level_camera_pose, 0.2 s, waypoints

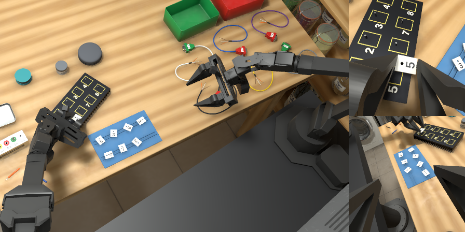R 220 1229 660, -79 56 -26, -30 2 95, 66. L -113 1384 634, 36 70 62, 85 3 -53, 25. Camera 1446, 12 90 43, 99 -13 0
R555807415421556474470502595066 L472846408536570562585503447025

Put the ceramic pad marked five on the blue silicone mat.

R555807415421556474470502596066 L481845408539570560583502444022
